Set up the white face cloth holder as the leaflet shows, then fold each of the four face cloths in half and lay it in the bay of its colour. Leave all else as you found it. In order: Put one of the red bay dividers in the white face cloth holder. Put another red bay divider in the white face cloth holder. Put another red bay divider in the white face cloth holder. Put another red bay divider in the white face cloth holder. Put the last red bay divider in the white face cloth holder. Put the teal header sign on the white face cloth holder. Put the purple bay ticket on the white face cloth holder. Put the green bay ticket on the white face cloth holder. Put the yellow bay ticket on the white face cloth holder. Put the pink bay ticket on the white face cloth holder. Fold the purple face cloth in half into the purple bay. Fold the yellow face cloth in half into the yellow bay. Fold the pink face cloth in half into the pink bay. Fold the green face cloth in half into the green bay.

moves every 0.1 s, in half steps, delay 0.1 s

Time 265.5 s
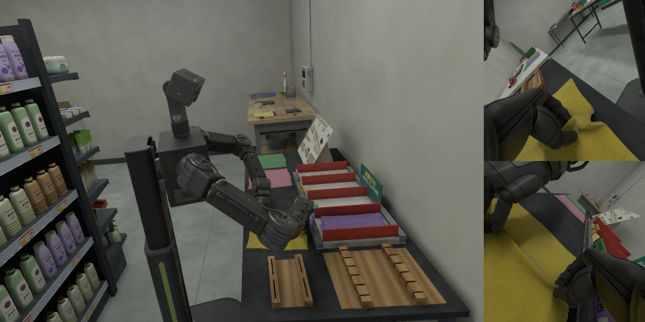C522 R542693523500600503509497600001t513526604i517539604m503539605r490538602l476540592e512628434 L501693527500600496509504600014t513480604i517454605m504453605r490451602l477454592e484623617

Li500505499m500505500r500505500l500505500
Li500506498m500506499r500505500
Lt500491499m500503499r500506500
Lt502478495i499507497m500506497r500505500
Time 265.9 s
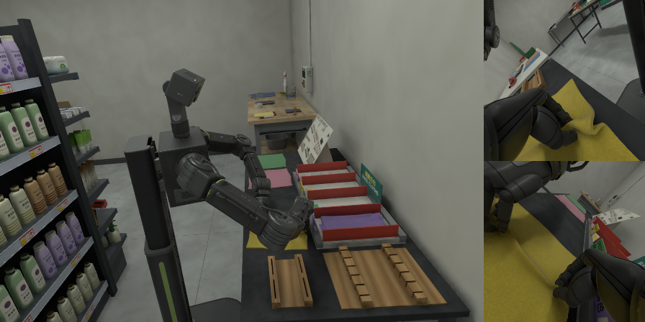C522 R542693523500600503509497600001t513526604i517539604m503539605r490538602l476540592e512628434 L501693527500600496509504600009t513481604i517461604m503457606r490456602l476460592e484623617

Lt503467488i498512494m501508495r500504500
Lt504464485i498515492m501510495
Li498516491
Lt504466484m500508496
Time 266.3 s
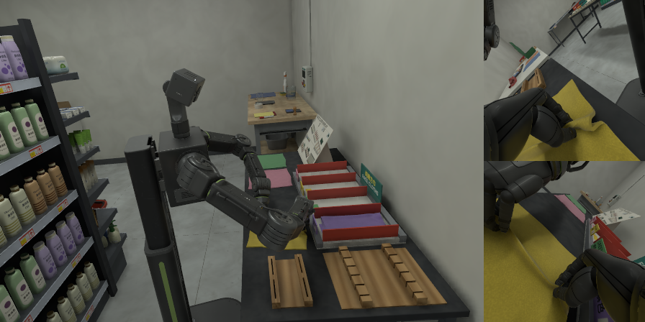C522 R542693523500600503509497600001t513526604i517539604m503539605r490538602l476540592e512628434 L501693527500600496509504600002t513476605i518462604m504461604r490461602l476460592e484623617

Lt504465484m501508496
hold
Li497518490m501509495
hold
Lm501509495
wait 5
R498494499 L498498499
R498488499 L498490499
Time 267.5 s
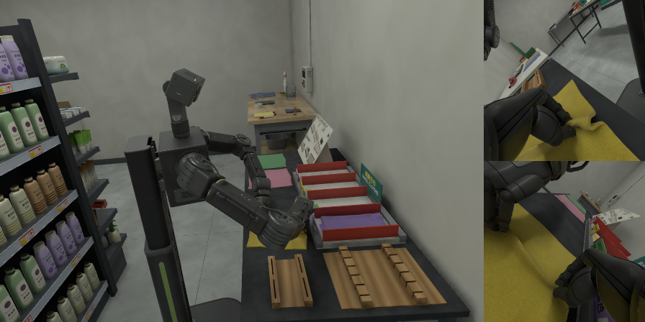C522 R542693523500600503509497600001t513526604i517539604m503539605r490538602l476540592e512628434 L501693527500600496509504600001t513475604i518461605m504462605r490462602l476460592e484623617

R498480499 L498482499
R497472501 L497474501e504482505
R497464501 L497466501t504466484e506476506
R497460501 L497460501
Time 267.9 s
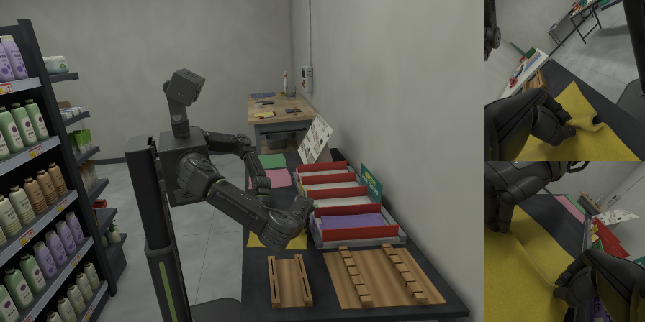C522 R542690523500600503509497600001t513526604i517539604m503539605r490538602l476540592e512627433 L501691527500600496509504600001t513474604i518460605m504462605r490462602l476460592e484622617

R498456499 L497456501
R498458499 L497456501
R497468501 L497468501
R499480502
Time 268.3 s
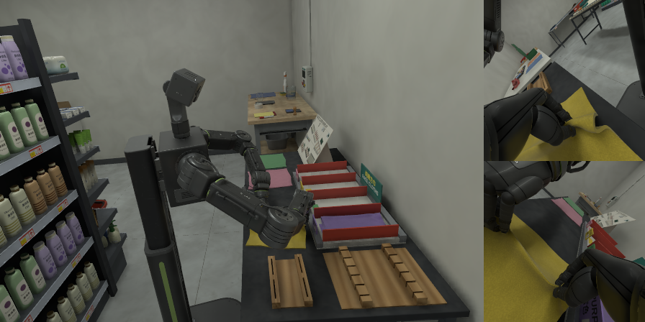C522 R542684523500600503509497600001t513526604i517539604m503539605r490538602l476540592e513625432 L501684527500600496509504600001t513474604i518460605m504462605r490462602l476460592e485618619

hold
hold
hold
hold
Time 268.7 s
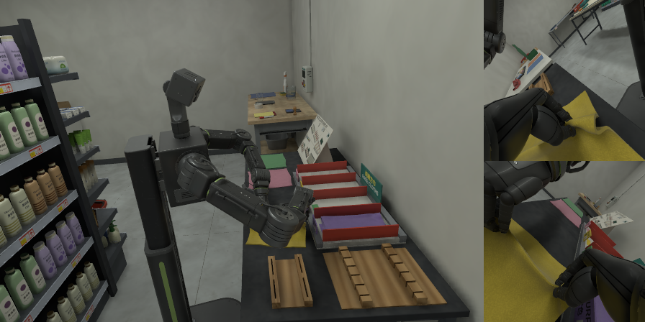C522 R542681523500600503509497600001t513526604i517539604m503539605r490538602l476540592e513624431 L501682527500600496509504600001t513474604i518460605m504462605r490462602l476460592e485617619

hold
hold
R498500499
hold
hold
R499500502
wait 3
R497486501 L498486499
R498472499 L498470499
R498452499 L497450501
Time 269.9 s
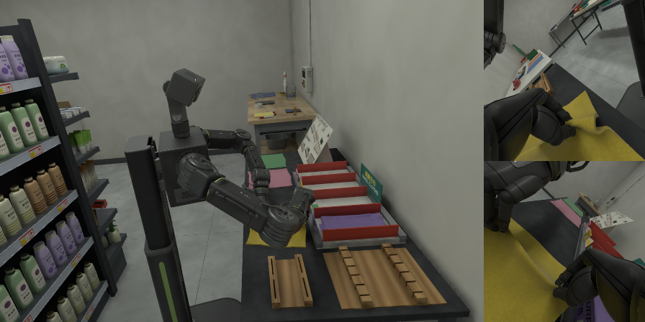C522 R542681523500600503509497600001t513526604i517539604m503539605r490538602l476540592e513624432 L501682527500600496509504600001t513474604i518460605m504462605r490462602l476460592e485617619

R498436499 L497434501
R497426501 L496424500
R497422501 L496420500
R497422501 L497420501e505450507
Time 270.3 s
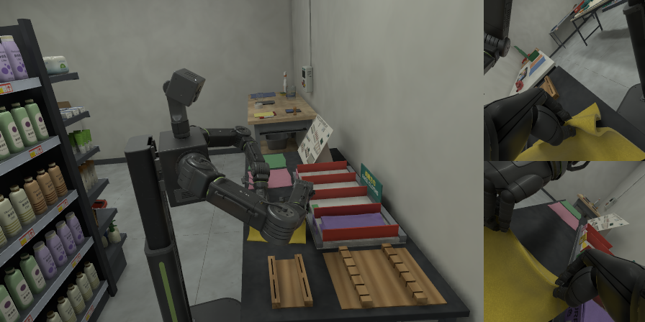C522 R542673523500600503509497600001t513526604i517539604m503539605r490538602l476540592e514620430 L501673527500600496509504600001t513474604i518460605m504462605r490462602l476460592e486612621

R498422499 L498420499e505450507
R501420498e509464496 L502416496
R504418497e510462499 L507414492
R509418491 L515418485
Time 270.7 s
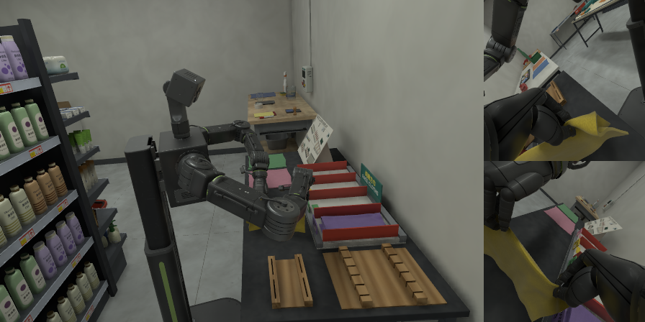C522 R542660523500600503509497600001t513526604i517539604m503539605r490538602l476540592e515616429 L501660527500600496509504600001t513474604i518460605m504462605r490462602l476460592e486604622

R516422488 L521428479
R523436483 L526448473
R529454480500498500500 L530466471500498500500
R533472477 L533482468
